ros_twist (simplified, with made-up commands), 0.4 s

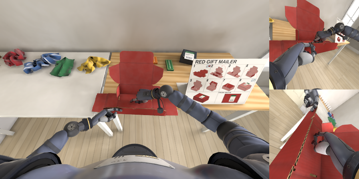R 461 -38 804, 21 13 -97, 10 98 15, 0, tips 33 77 95, 29 110 121, 5 40 64, -10 37 59, -22 37 54. L 316 105 844, -14 -85 -51, -96 25 -14, 0, tips 33 -78 95, 29 -104 123, 5 -40 64, -10 -38 58, -22 -37 54. Base. Head 0 55. Camera 120 0 1431, 58 0 -82, 0 -100 0

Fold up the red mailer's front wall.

right_twist: {linear: {x: 0.000, y: 0.000, z: 0.000}, angular: {x: 0.00, y: 0.00, z: 0.00}}
right_gripper: {position: 0.000}
right_thumb: {thumb_x: 0.000, thumb_y: 0.000, thumb_z: 0.000}
right_index: {index_x: 0.000, index_y: 0.000, index_z: 0.000}
right_middle: {middle_x: 0.000, middle_y: 0.000, middle_z: 0.000}
right_ring: {ring_x: 0.000, ring_y: 0.000, ring_z: 0.000}
right_little: {little_x: 0.000, little_y: 0.000, little_z: 0.000}
left_twist: {linear: {x: 0.082, y: 0.017, z: -0.011}, angular: {x: 0.52, y: 0.12, z: -0.23}}
left_gripper: {position: 0.000}
left_thumb: {thumb_x: 0.000, thumb_y: 0.000, thumb_z: 0.000}
left_index: {index_x: -0.001, index_y: -0.008, index_z: -0.004}
left_middle: {middle_x: 0.000, middle_y: 0.000, middle_z: 0.000}
left_ring: {ring_x: 0.000, ring_y: 0.000, ring_z: 0.000}
left_little: {little_x: 0.000, little_y: 0.000, little_z: 0.000}
cmd_vel: {linear: {x: 0.000, y: 0.000}, angular: {z: 0.000}}
head: {pan: 0.00, tilt: 0.00}
